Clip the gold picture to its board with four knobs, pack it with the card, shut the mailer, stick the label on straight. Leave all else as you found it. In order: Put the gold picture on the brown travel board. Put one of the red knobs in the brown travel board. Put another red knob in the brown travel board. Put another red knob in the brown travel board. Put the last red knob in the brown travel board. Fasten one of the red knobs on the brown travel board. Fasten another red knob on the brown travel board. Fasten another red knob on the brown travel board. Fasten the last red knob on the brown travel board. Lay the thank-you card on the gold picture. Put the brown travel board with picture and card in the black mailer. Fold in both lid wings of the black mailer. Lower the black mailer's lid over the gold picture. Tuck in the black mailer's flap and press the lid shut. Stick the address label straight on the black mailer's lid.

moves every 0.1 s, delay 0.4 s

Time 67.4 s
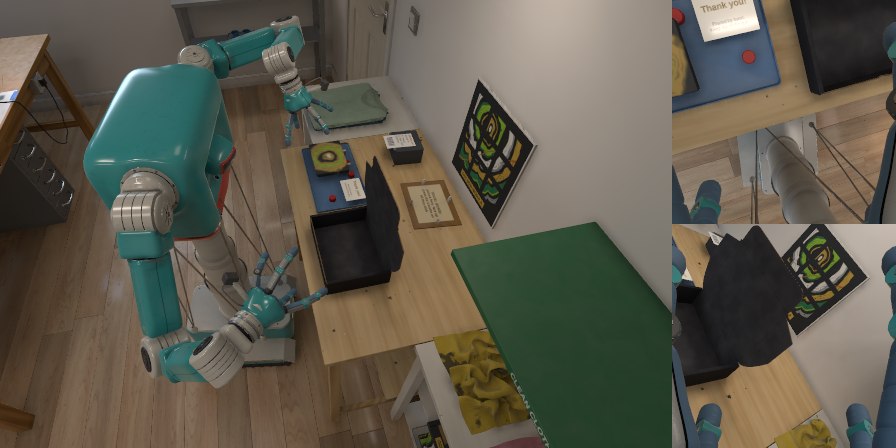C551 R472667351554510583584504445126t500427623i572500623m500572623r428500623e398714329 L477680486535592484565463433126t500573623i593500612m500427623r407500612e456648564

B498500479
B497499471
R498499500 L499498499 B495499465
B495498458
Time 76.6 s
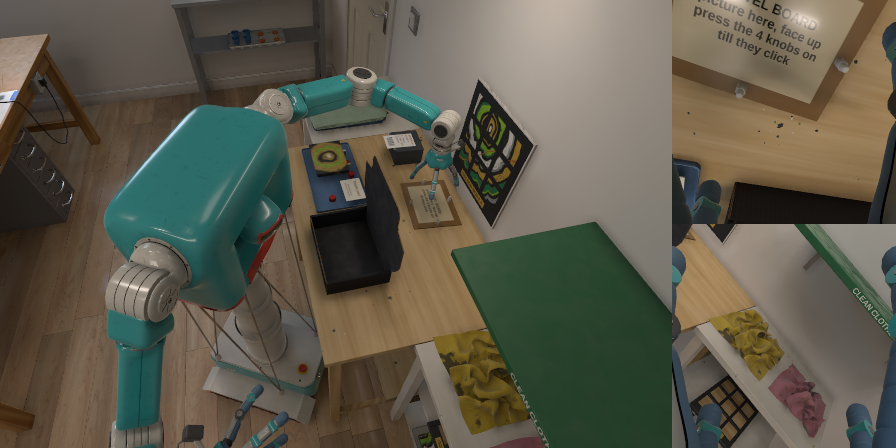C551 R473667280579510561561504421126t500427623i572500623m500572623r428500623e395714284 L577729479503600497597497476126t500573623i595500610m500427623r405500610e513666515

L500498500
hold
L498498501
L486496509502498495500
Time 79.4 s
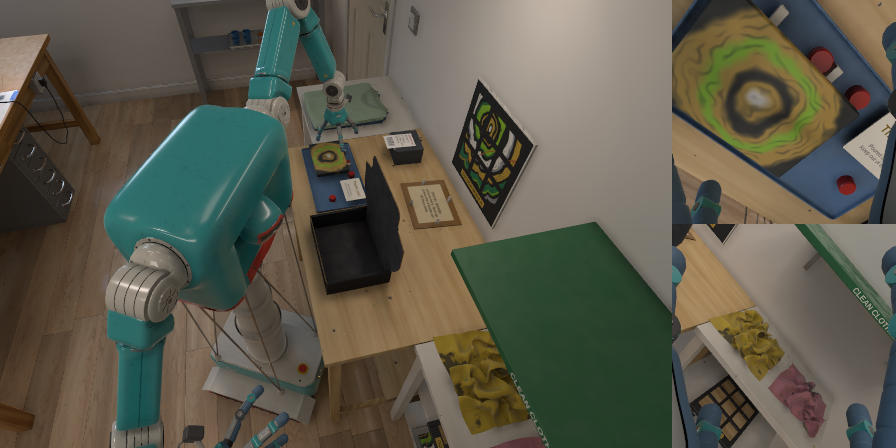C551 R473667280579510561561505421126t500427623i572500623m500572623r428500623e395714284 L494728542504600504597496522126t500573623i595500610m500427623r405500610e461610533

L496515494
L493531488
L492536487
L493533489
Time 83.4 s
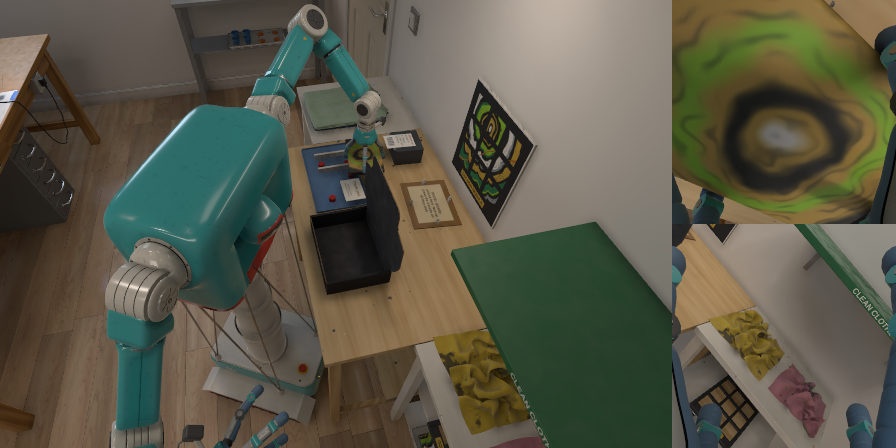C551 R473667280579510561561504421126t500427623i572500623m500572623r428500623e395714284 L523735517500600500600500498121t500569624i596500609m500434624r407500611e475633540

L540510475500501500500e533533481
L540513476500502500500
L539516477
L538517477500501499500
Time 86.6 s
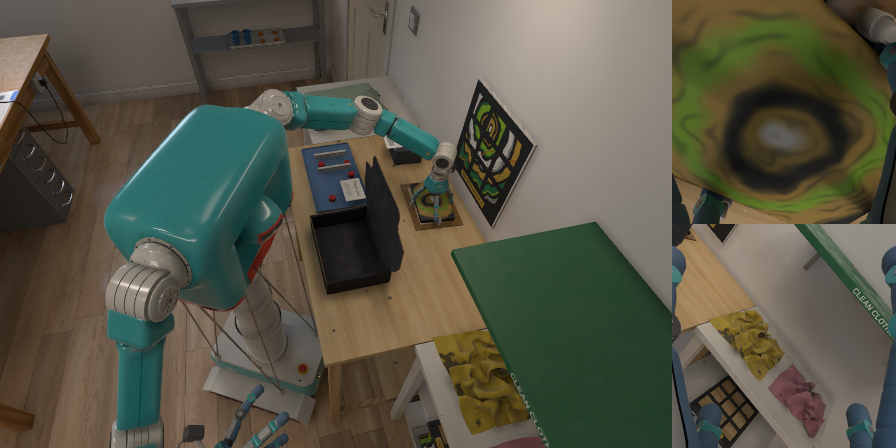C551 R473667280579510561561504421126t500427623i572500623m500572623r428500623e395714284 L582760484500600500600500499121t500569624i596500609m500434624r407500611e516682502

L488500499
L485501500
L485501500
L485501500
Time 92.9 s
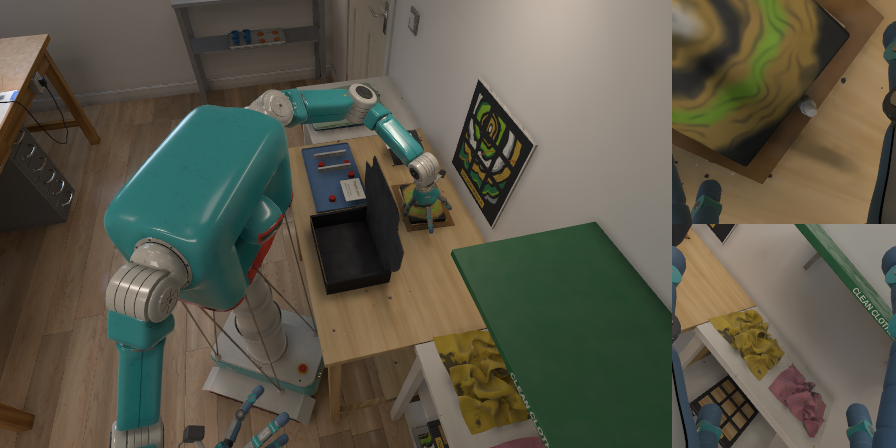C551 R473667280579510561561505421126t500427623i572500623m500572623r428500623e395714284 L573751463524597504597476499126t500573624i595500609m500427624r405500610e512677512

L508499502
L507499502
L504499501m500502500
hold
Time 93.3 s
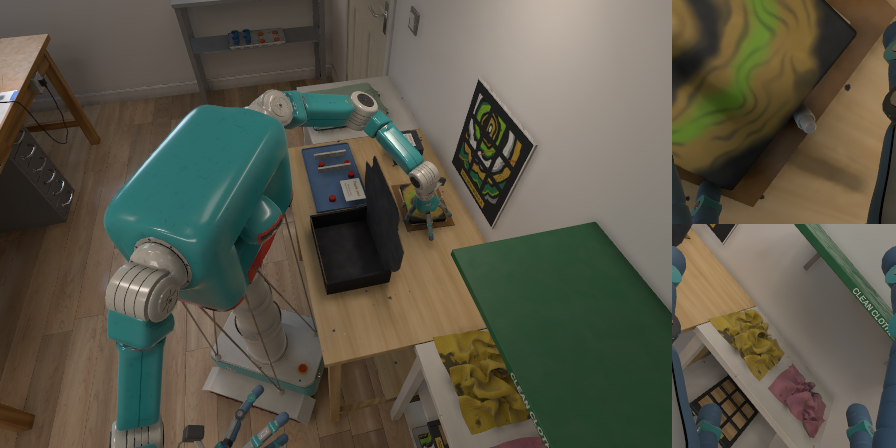C551 R473667280579510561561504421126t500427623i572500623m500572623r428500623e395714284 L575756462524597504597476499126t500573624i595500609m500426623r405500610e513681508

hold
Lm500501501
L500499500i499500501r501500500
Li492500506r507500505
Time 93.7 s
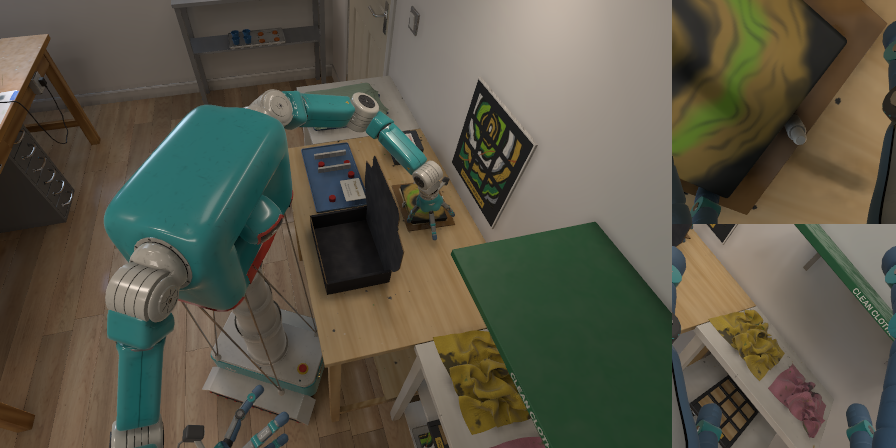C551 R473667280579510561561504421126t500427623i572500623m500572623r428500623e395714284 L577757463524597504597476499126t500573624i595500609m500426623r405500610e514681507

Li484500511m500501500r515500510
Li480500512r518500510
Li484500508r513500506
Lr506500502
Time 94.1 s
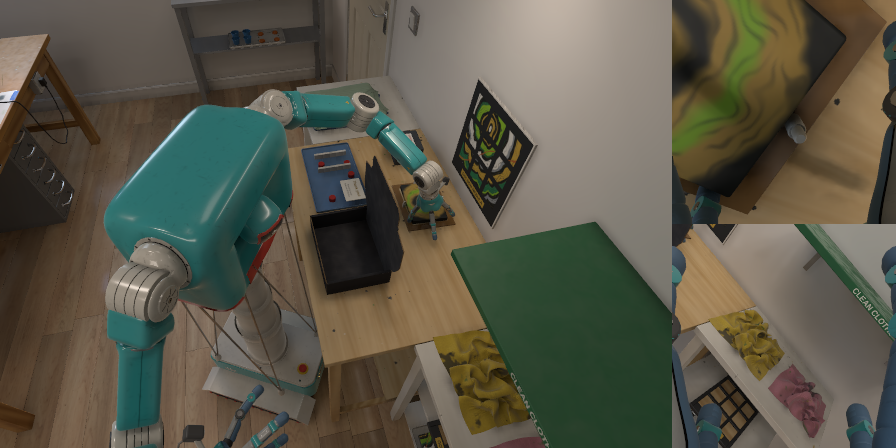C551 R473667280579510561561504421126t500427623i572500623m500572623r428500623e395714284 L577756463524597504597476499126t500573624i595500610m500427623r407500611e514681506

Lr500500499
Lr498500498
Lt500497499i496500500m500503500r499500497
L497492500t500489499i488500500m500511500r507500497
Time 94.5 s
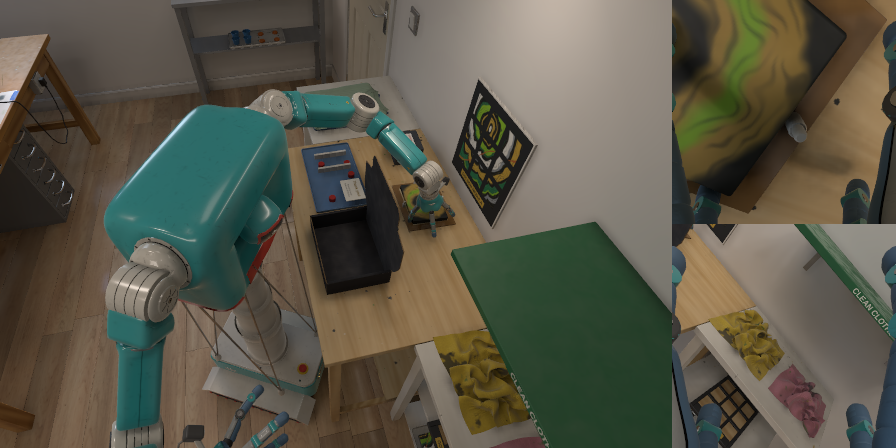C551 R473667280579510561561504421126t500427623i572500623m500572623r428500623e395714284 L577756463524597504597476499126t500573624i575500622m500427623r428500625e514681506

L493484500t500489499i487500500m500512500r509500497
L494478501t500489500i488500500
L496477503500499500500t500492500i488500500m500495500r508500499
L491481515499495498500t500494500i488500500m500492500r511500500
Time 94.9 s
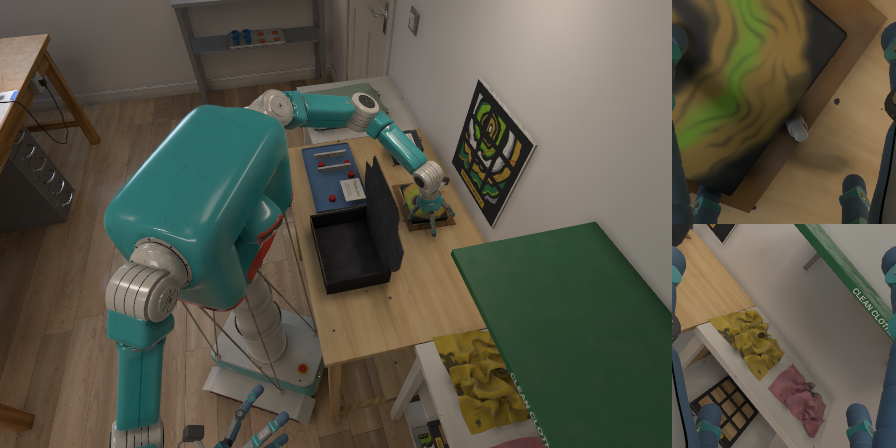C551 R473667280579510561561504421126t500427623i572500623m500572623r428500623e395714284 L577756463524597504597477499126t500571623i570500623m500429623r432500626e514682506

L482486530498489496500t500495500i488500500r512500500
L473490538497486495500t500494500i488500500r511500500
L469492538497485495500t500493500i488500500r511500500
L465495535497485497500t500493500i488500500r512500500
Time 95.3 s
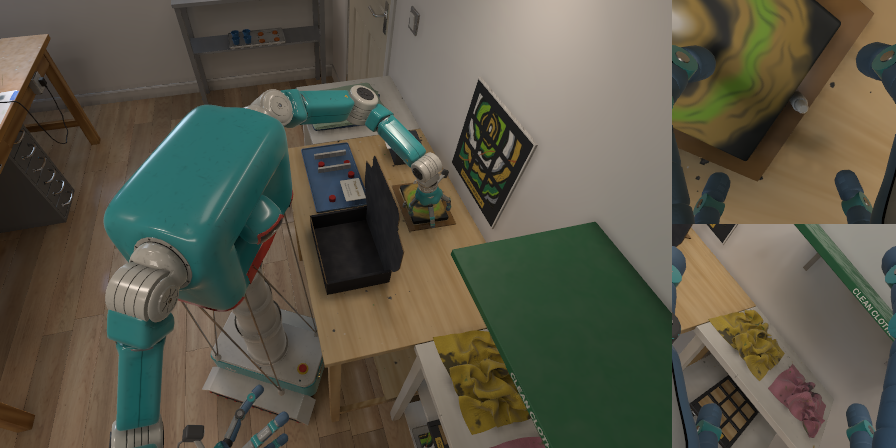C551 R473667280579510561561504421126t500427623i572500623m500572623r428500623e395714284 L575748464524597504597476500108t500557623i554500623m500435623r443500623e513677510

L462496532497485499500t500494500i488500500r512500500
L460497529497486500500t500494500i488500500r512500500e473476524
L459498527497487500500t500494500i490500500r513500500e474471521
L458499526497487501500t500494500i495500500r506500500
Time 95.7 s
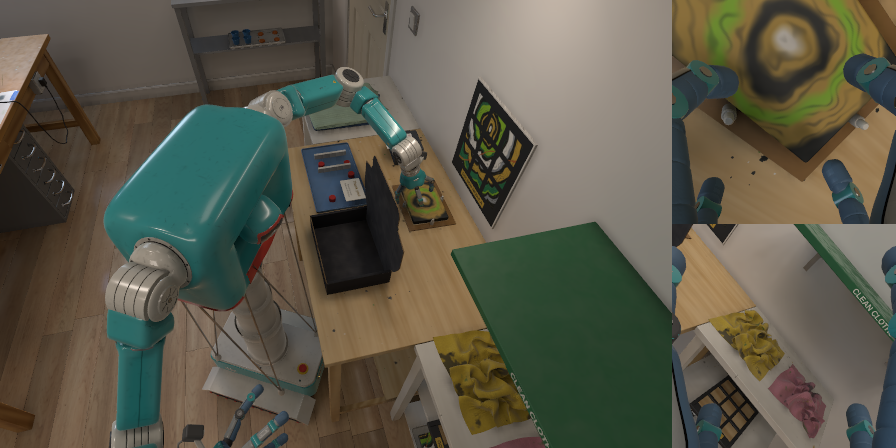C551 R473667280579510561561504421126t500427623i572500623m500572623r428500623e395714284 L563744480530595507593469522105t500550623i540500623m500431623r456500623e502671525

L457499525497487503500t500489500i496500500r506500500
L457500524497487504500t500488500
L456501524497488505500t500488500r503500500
L457502524497488506500t500498500i496500499m500505501r505500499
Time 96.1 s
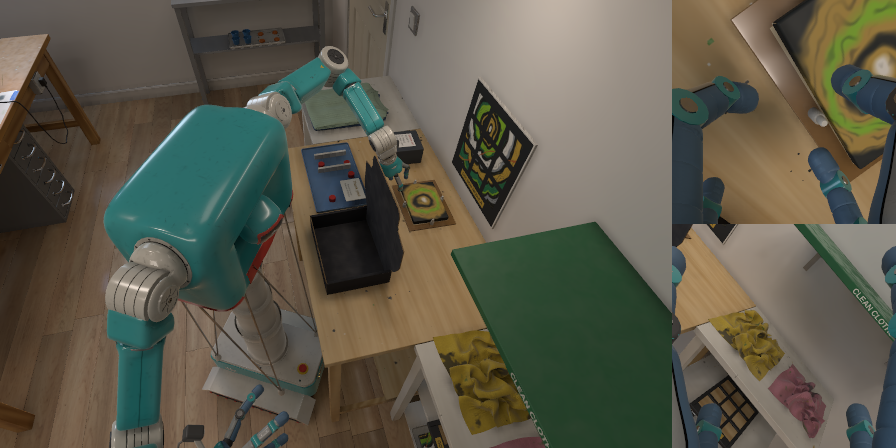C551 R473667280579510561561504421126t500427623i572500623m500572623r428500623e396714284 L545743493530595509585469542098t500542623i527500623m500431623r470500624e490660536

L458503525497488507500t500497499i493500498m500512502r508500498
L458504526497489508500t500496500i501500500m500505500r500500499
L460504526497489508500m500509499r498500500
L474502518498492506500i504500501m500508499
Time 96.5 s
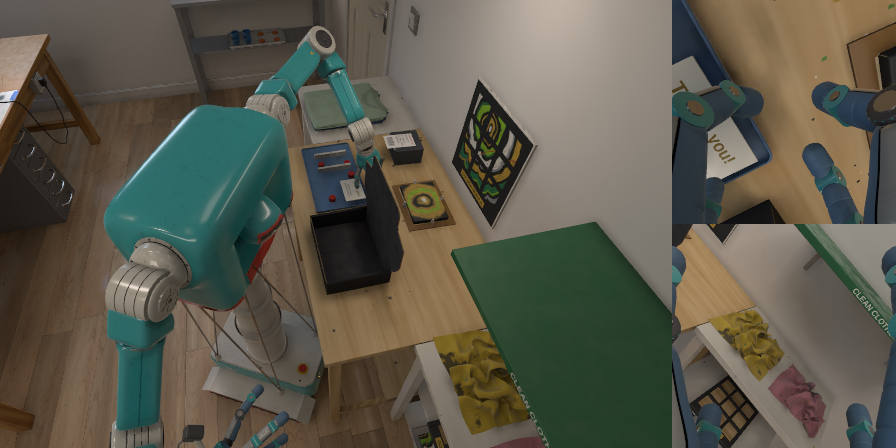C551 R473667280579510561561504421126t500427623i572500623m500572623r428500623e396714284 L523744504521597509576478561084t500529623i524500623m500432623r475500623e478644542

L490500507m500509499
Lm500511500
Lm500511500
Lm500512500
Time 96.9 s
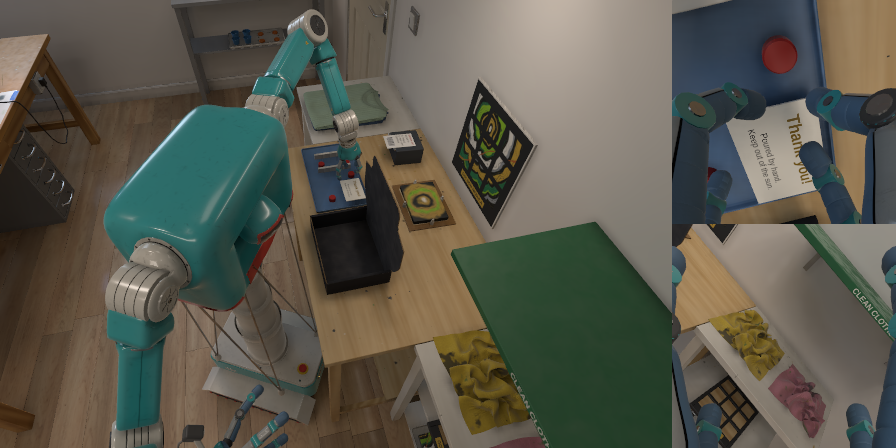C551 R473667280579510561561504421126t500427623i572500623m500572623r428500623e395714284 L507745514510599508568487573070t500525623i524500623m500442624r477500622e474634541

Lm500512500
Lm500512500
L501500500m500512500
L503507504498495502500m500512500
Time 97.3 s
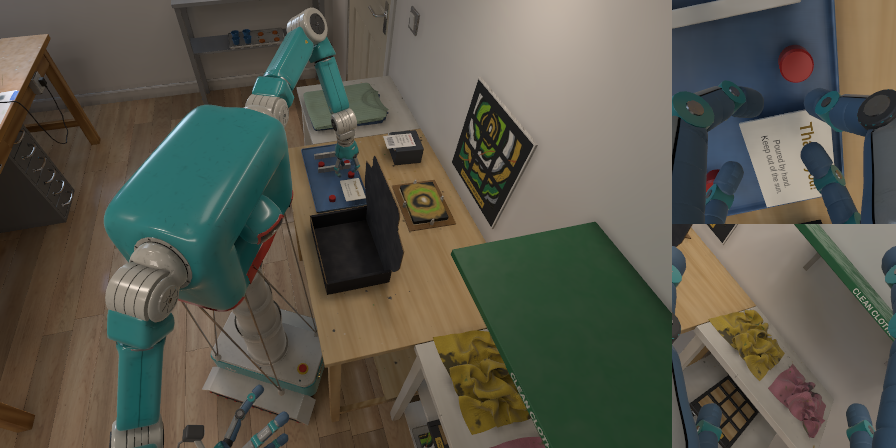C551 R473667280579510561561504421126t500427623i572500623m500572623r428500623e395714284 L506745515509599508567488573057t500525623i525500623m500454623r476500623e473633541

L506516508496489504500t500497499i496500499m500503499r504500499
L507521510495488505500t500499500i500500501m500501500r499500500
L507522510495489505500t500501500i501500500m500504500
L504518507496492504500t500501500r498500501
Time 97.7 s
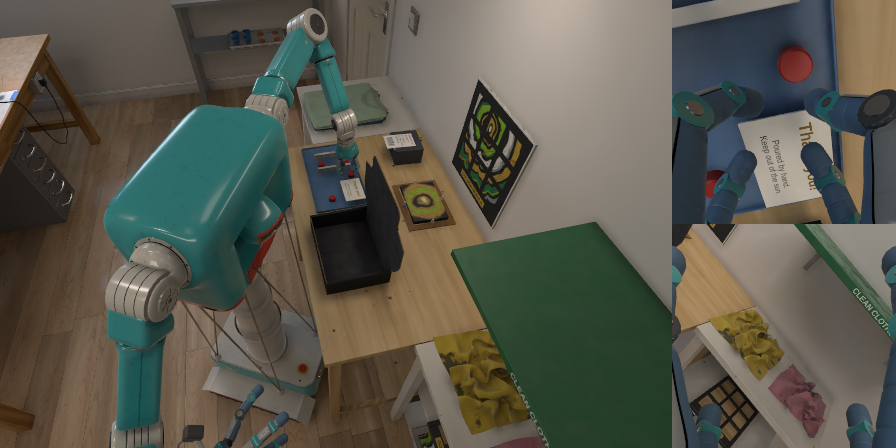C551 R473667280579510561561504421126t500427623i572500623m500572623r428500623e395714284 L507746515509599507566489574044t500525623i525500623m500468623r476500623e473633541

L502514503498496502500t500501500i501500500
L500511501
L500510500
L500507500
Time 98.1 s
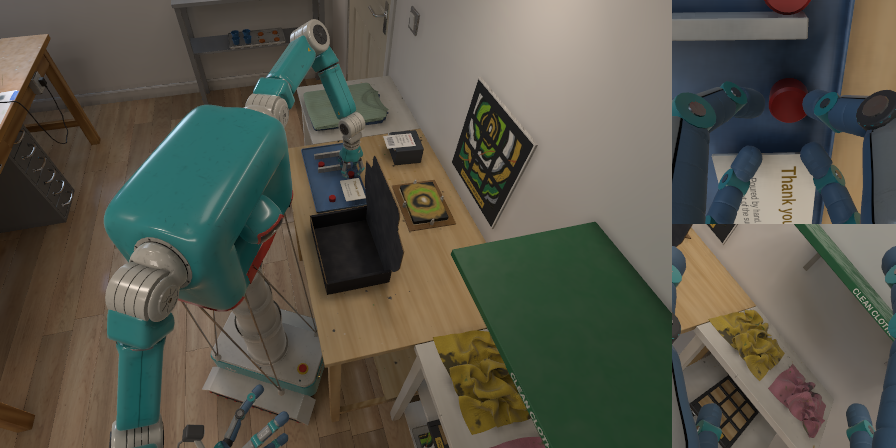C551 R473667280579510561561504421126t500427623i572500623m500572623r428500623e395714284 L509756519501600501553499585039t500524623i524500623m500472623r476500623e475642542

hold
hold
L500501500t500498500i498500500m500503500r503500500
L500499500t500496500i495500500m500505500r505500500
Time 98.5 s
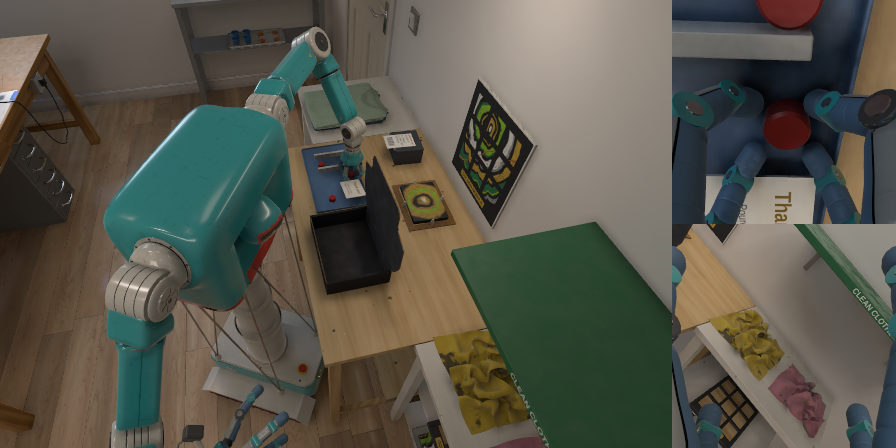C551 R473667280579510561561504421126t500427623i572500623m500572623r428500623e395714284 L510760519500600500551500586036t500524623i525500623m500475623r475500623e476648543

Lm500505500
L500497500t500496500i495500500m500505500r505500500
L500489500t500496500i495500500m500505500r505500500
L503481498501500498500t500496500i495500500m500505500r505500500
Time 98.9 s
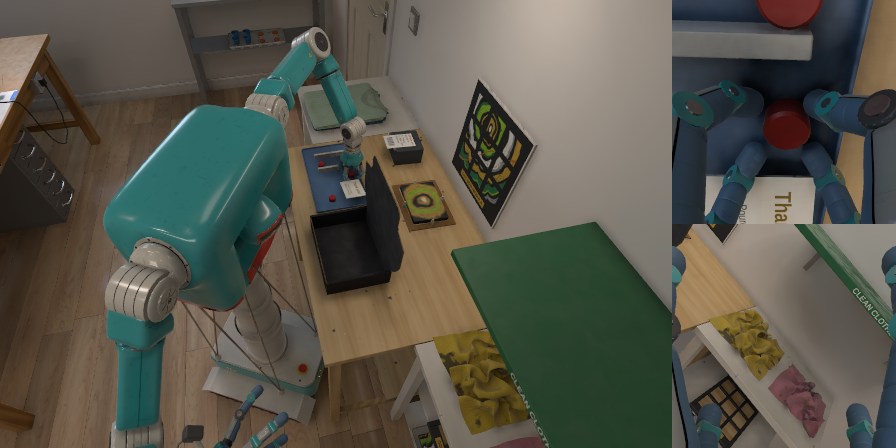C551 R473667280579510561561504421126t500427623i572500623m500572623r428500623e395714284 L510760519500600500551500586034t500524623i524500623m500476623r476500623e476648543

L517481490503502493500t500496500i495500500m500506500r505500500
L532486481504505488500t500499499i497500498m500504498r504500498
L540490475505507487500t500495497i492500495m500509495r508500495
L542491473505508487500i491500495m500509495r509500495
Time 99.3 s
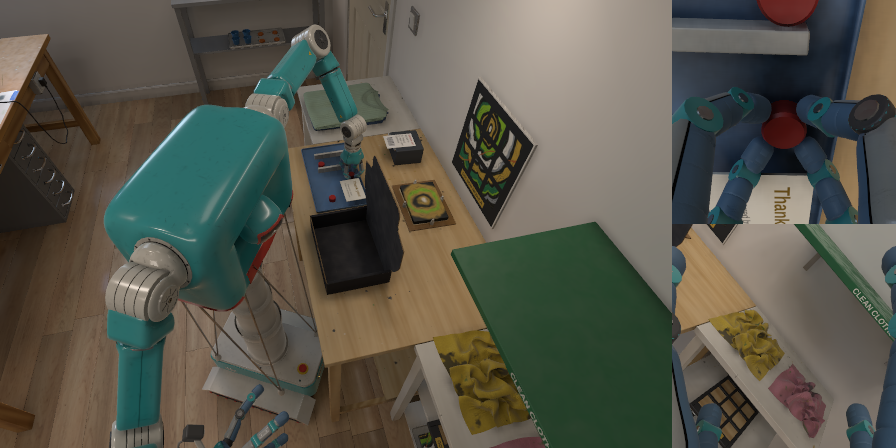C551 R473667280579510561561504421126t500427623i572500623m500572623r428500623e395714284 L510757519500600500551500586024t500519623i519500623m500482624r482500623e475646543

L543492472505509489500i492500497r508500496e515525496
L542492471504509492500e521526491
L541492469503509496500
L540493468503510498500
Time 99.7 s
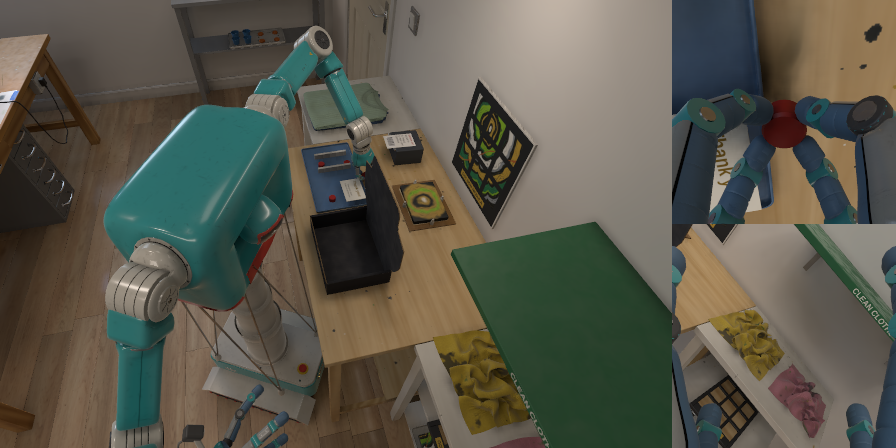C551 R473667280579510561561504421126t500427623i572500623m500572623r428500623e395714284 L525752511517598506557485581021t500518623i518500622m500483623r483500623e477647542

L538493466502510501500
L537494464501510504500
L536495462501511506500
L535496461500510507500
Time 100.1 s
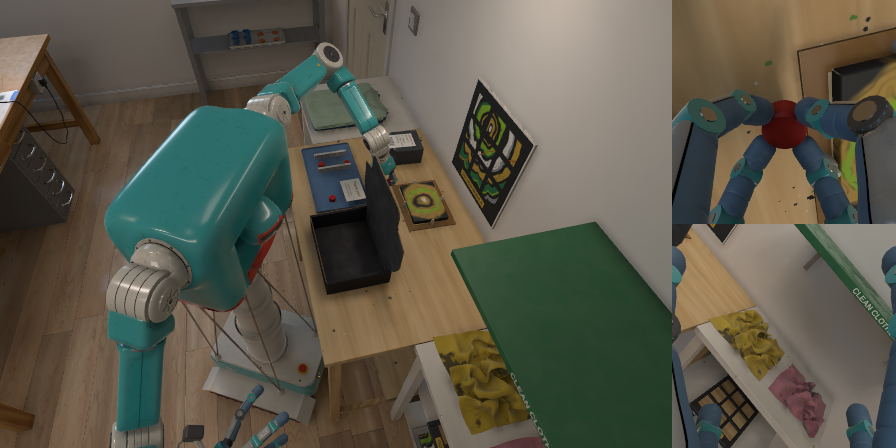C551 R473667280579510561561504421126t500427623i572500623m500572623r428500623e396715284 L544749497527596508566475571021t500518623i518500623m500483623r483500623e486659539

L534497461499510509500
L532498460499510511500
L532498459498510512500
L529498461498509512500
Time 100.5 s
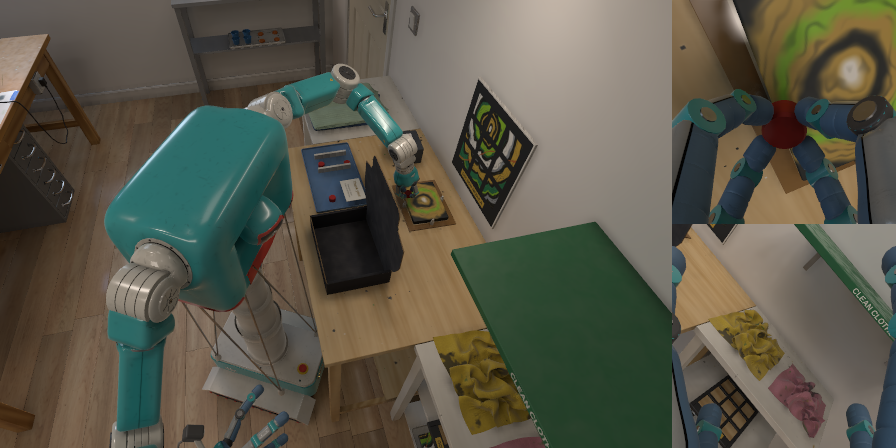C551 R473667280579510561561504421126t500427623i572500623m500572623r428500623e396715284 L560747481521598506578479559021t500518623i518500623m500483623r483500623e499670528

L517499476499505507500
L505499493500502502500
hold
hold
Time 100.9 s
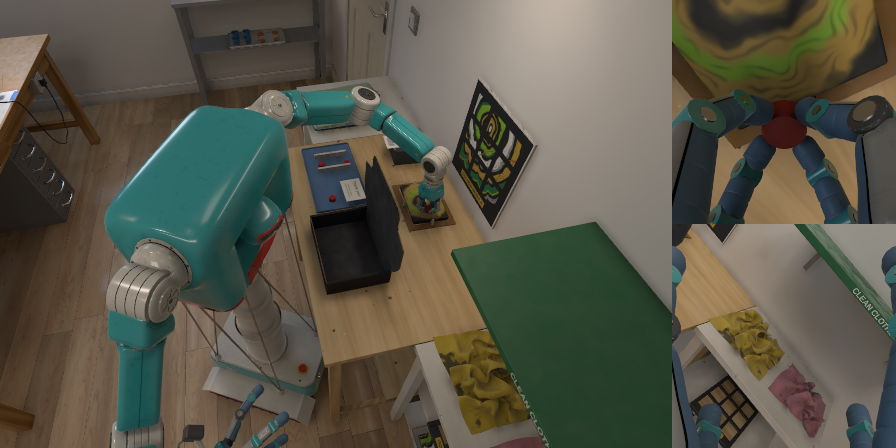C551 R473667280579510561561504421126t500427623i572500623m500572623r428500623e396715284 L575747463504600500588496547021t500518623i518500623m500483623r483500623e515677508

hold
hold
L502504502
L504509503
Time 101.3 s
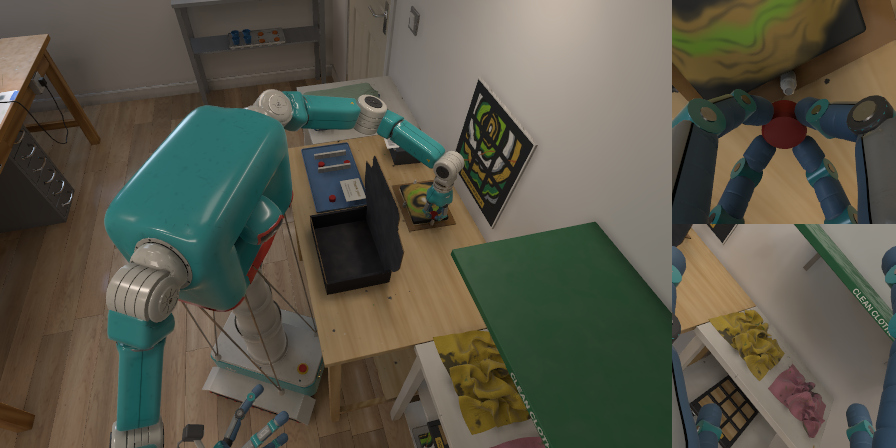C551 R473667280579510561561504421126t500427623i572500623m500572623r428500623e396715284 L577747459500600500590500544021t500518623i518500623m500483623r483500623e519678499

L503511502i492501496r507501497
L501510501
L499508500
L499507500
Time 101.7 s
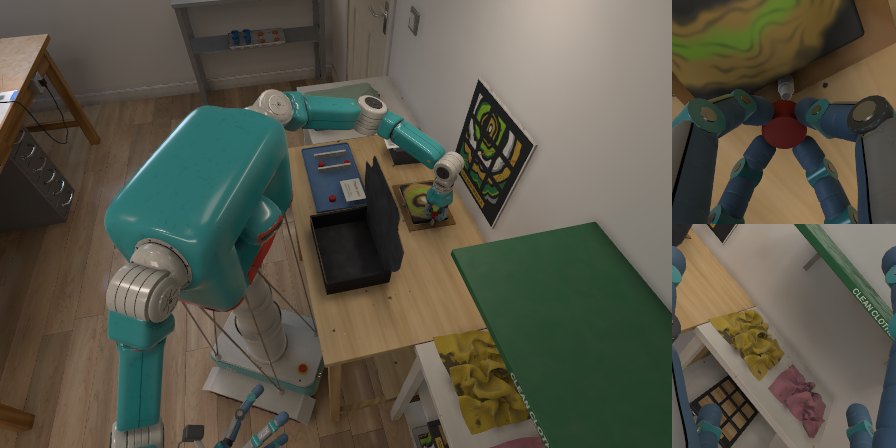C551 R473667280579510561561504421126t500427623i572500623m500572623r428500623e396715284 L578748459500600500590500544021t500518623i518500623m500483623r483500623e519678498

L500506501i493501497r507501497
L499508501i493501497r508501497
Li493501498r508501497
hold
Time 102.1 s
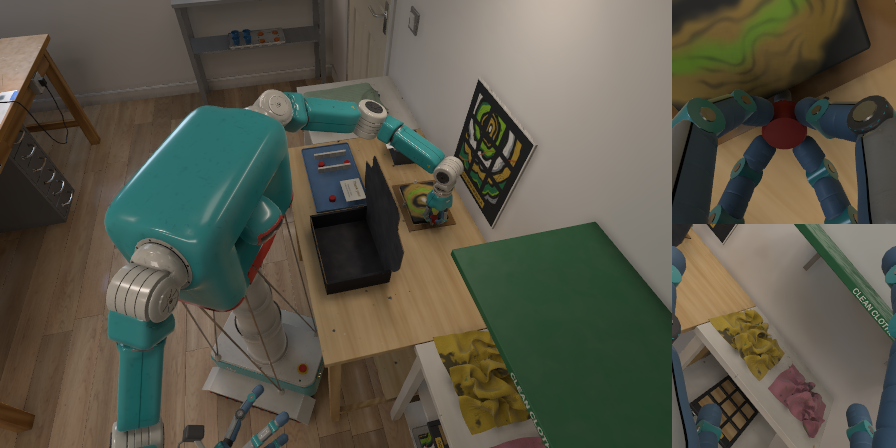C551 R473667280579510561561504421126t500427623i572500623m500572623r428500623e396715284 L579753460500600500590500544021t500518622i517500622m500483623r483500623e519681496

hold
Lt500498499i497501499m500504498r504501498
Lt500500501i499500500m500501500r501500500
Lt500502500i501500500m500499500r499500500
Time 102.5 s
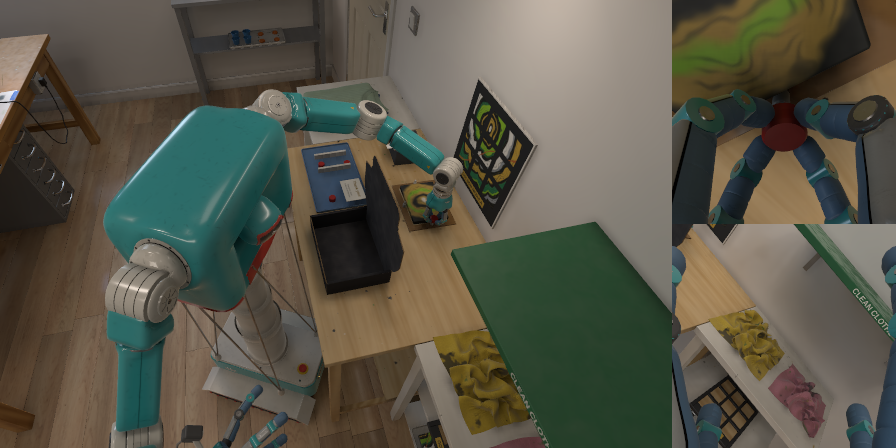C551 R472667280579509561561504421126t500427623i572500623m500572623r428500623e396715284 L579753459501600500590500544020t500517622i517500622m500483623r483500623e519681496

Lt500503500i503500500m500497500r497500500
Lt500503500i503500500m500496500r496500500
Lt500503500i503500500
L500499500t500501500
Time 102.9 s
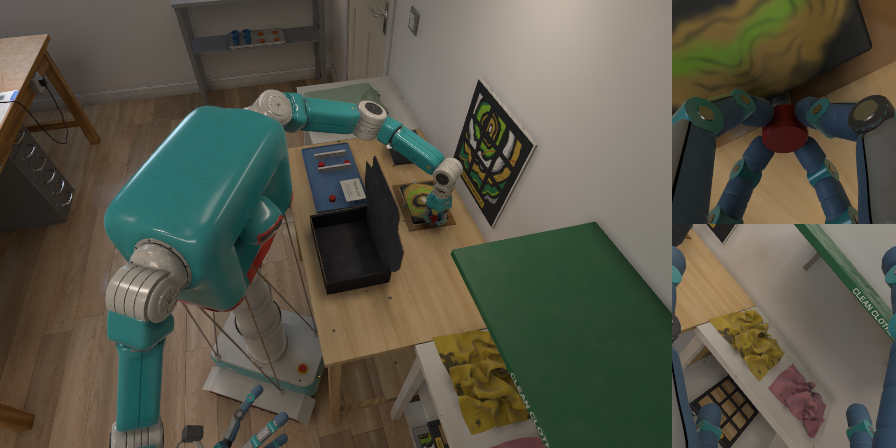C551 R473667280579510561561504421126t500427623i572500623m500572623r428500623e396715284 L579755460500600500590500544023t500519623i518500622m500483623r482500623e519681496

Lt500501500m500496500r497500500
Lt500502500i502500501
Li502500501
L499493501i502500501
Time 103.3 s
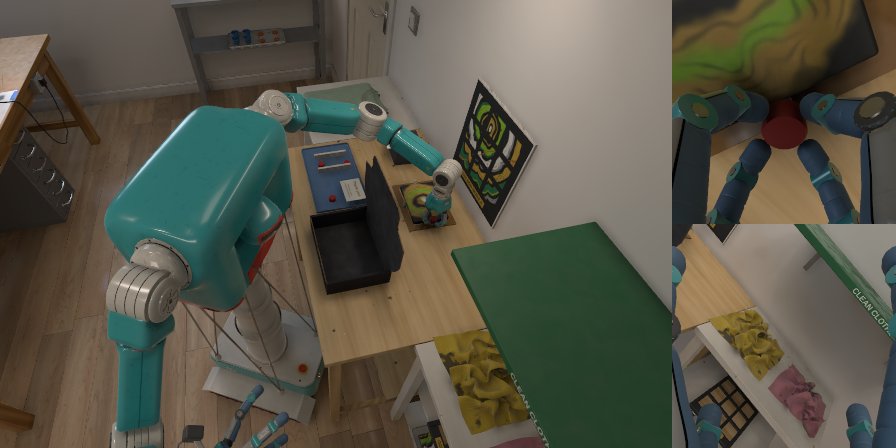C551 R473667280579510561561504421126t500427623i572500623m500572623r428500623e396715284 L579755460500600500590500544029t500522623i521500622m500479623r478500623e519682496

L499484501i502500500r499500500
L492481505500499500500
L479485514500497501500t500501501i501500500
L467492523499496501500
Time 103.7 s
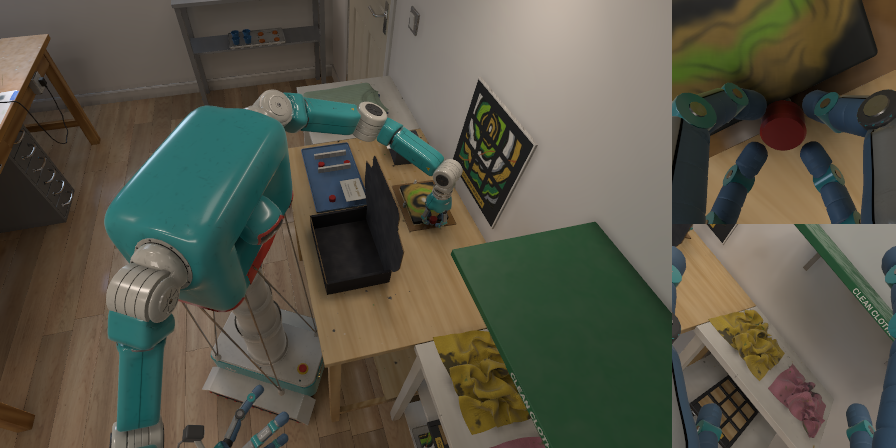C551 R473667280579510561561504421126t500427623i572500623m500572623r428500623e396715284 L579755460500600500590500544034t500524623i523500623m500476623r476500623e519682495

L460497529499495501500
L458499532499494502500
L459497532499493502500
L460495533499493502500
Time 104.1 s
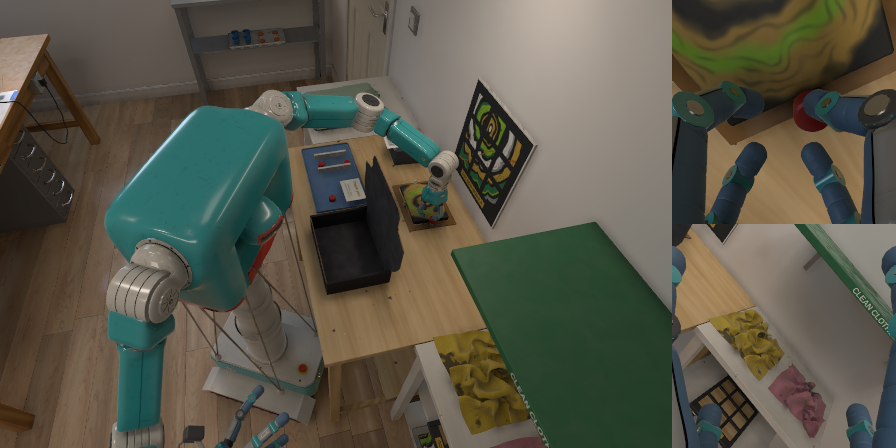C551 R473667280579510561561504421126t500427623i572500623m500572623r428500623e396715284 L573749464499600500588501547036t500525623i524500623m500476623r475500623e517679503

L460493534499493503500
L460491533499492503500
L459490531499491503500
L457489528499490503500
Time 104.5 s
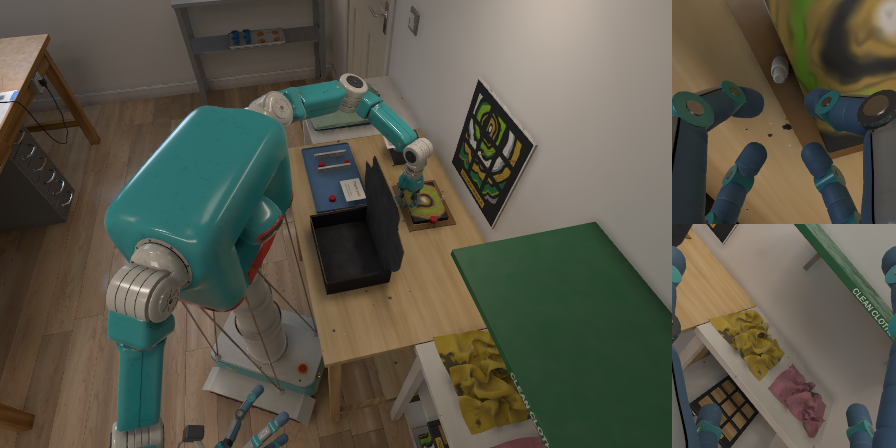C551 R473667280579510561561504421126t500427623i572500623m500572623r428500623e396715284 L554748477498600499584503555036t500525624i525500623m500475623r475500623e505674521

L455488523499490503500
L452490515500489503500
L450494505500488504500
L450499495500489504500
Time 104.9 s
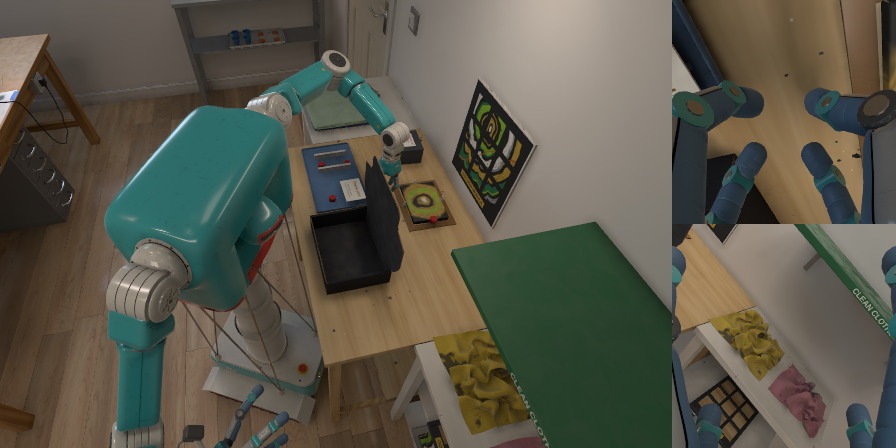C551 R473667280579510561561504421126t500427623i572500623m500572623r428500623e396715284 L536745492494600497576506565036t500525624i525500623m500475623r475500623e492663535

L451503487500490503500
L453506480499491503500
L456509475500492502500
L467508479500494502500
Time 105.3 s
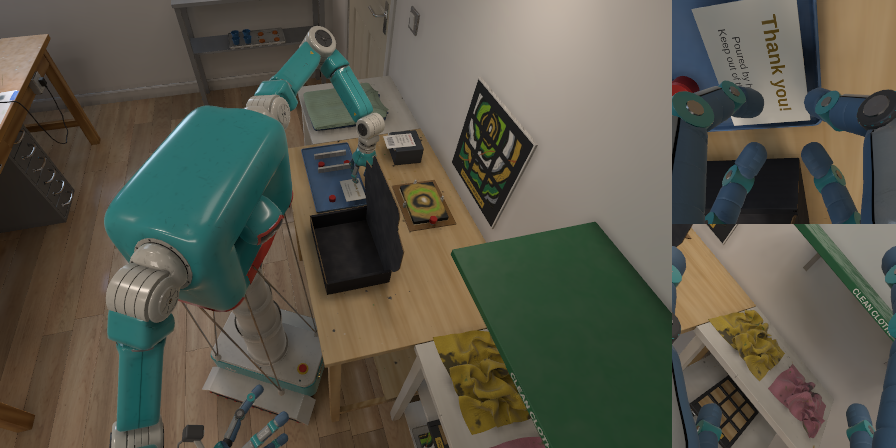C551 R473667280579510561561504421126t500427623i572500623m500572623r428500623e396715284 L515741496491599495563510577036t500525624i525500623m500475623r475500623e480647541

L485503490
hold
hold
hold
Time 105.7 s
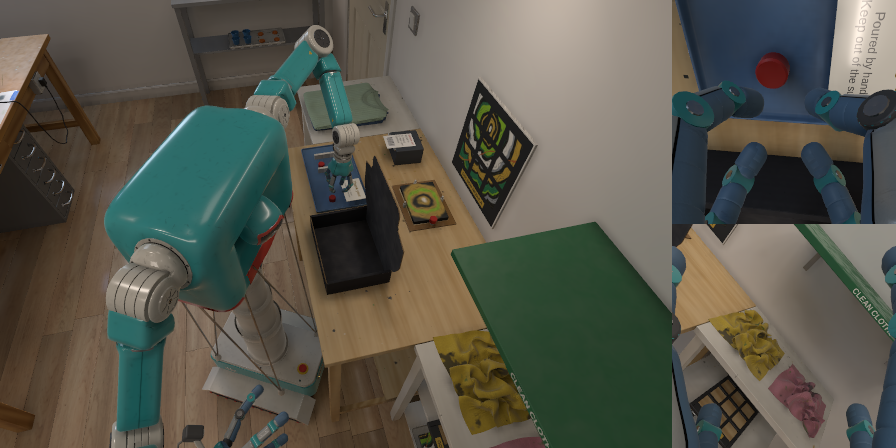C551 R473667280579510561561504421126t500427623i572500623m500572623r428500623e396715284 L495745487488599494552512584036t500525624i525500623m500475623r475500623e478647542

hold
hold
hold
L501500500
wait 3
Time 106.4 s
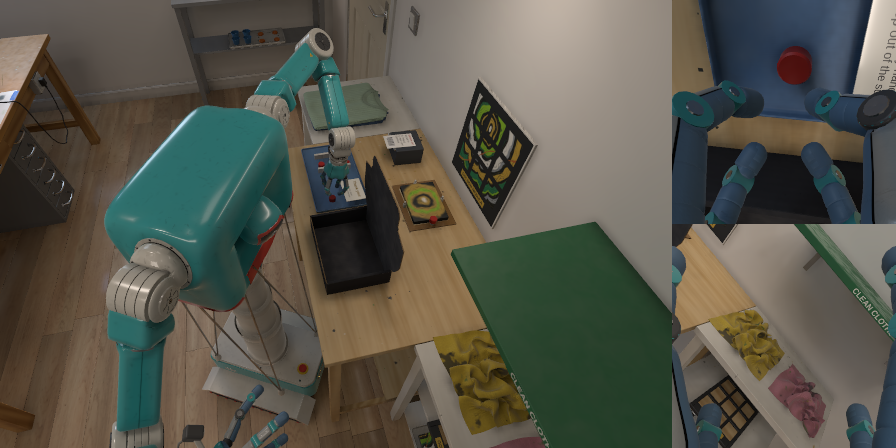C551 R473667280579510561561504421126t500427623i572500623m500572623r428500623e396715284 L493745485487599494551512585036t500525624i525500623m500475623r475500623e478649542

L497514506503500494500
L496528510505500489500
Re500500501 L496527508504500491500e498522502
L498519504502499495500
L500514501
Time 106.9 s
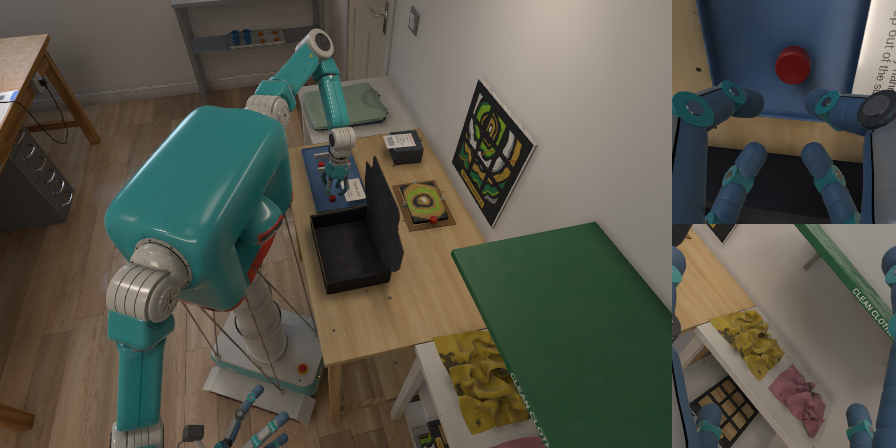C551 R473667280579510561561504421126t500427623i572500623m500572623r428500623e396715284 L493747486489599494551511585036t500525624i525500623m500475623r475500623e478651542

L499512500501500499500
L499507500
hold
hold
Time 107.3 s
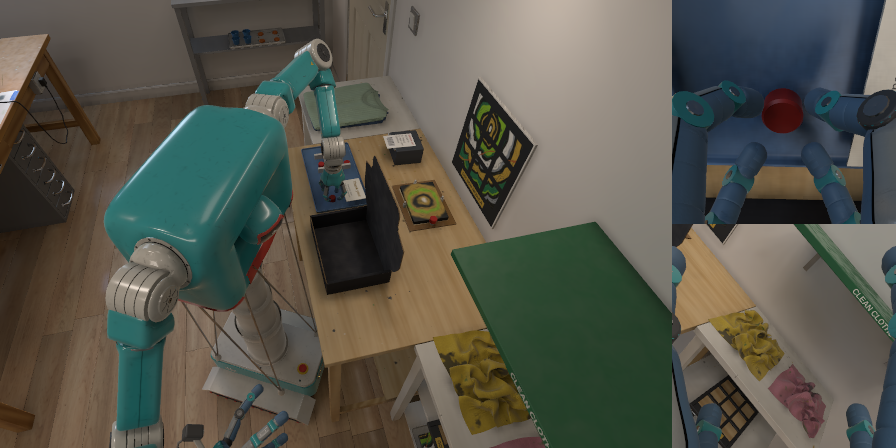C551 R473667280579510561561504421126t500427623i572500623m500572623r428500623e396714284 L492757489499600499552501586036t500525624i525500623m500475623r475500623e477658543

Lt500495500i496500500m500504500r504500500
Lt500494500i495500500r505500500
Lt500494500m500505500r505500500
Lt500494500i495500500m500505500r505500500
Lt500494500i495500500m500505500r505500500
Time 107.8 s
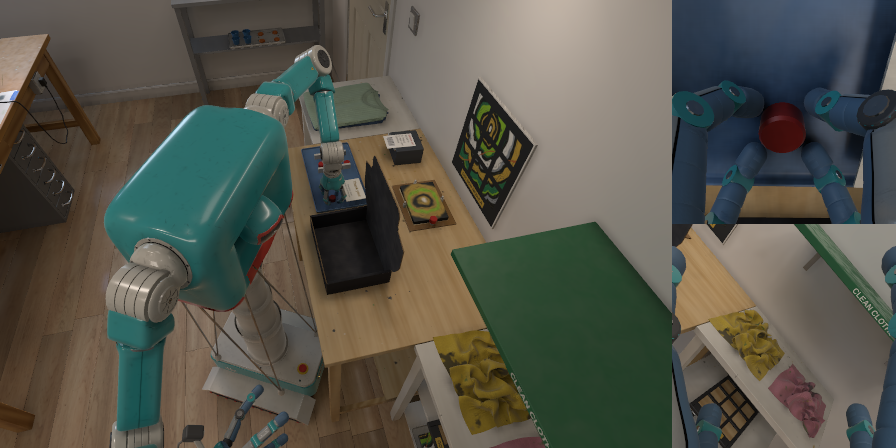C551 R473667280579510561561504421126t500427623i572500623m500572623r428500623e396715284 L492761489500600500552500586036t500525623i525500623m500475623r475500623e477662543

Lt500494500i495500500m500505500r505500500
Lt500499499i500500499m500500499r506500500
Lt500496498i495500498m500505498r504500498
Lt500492496i490500495m500510495r509500495
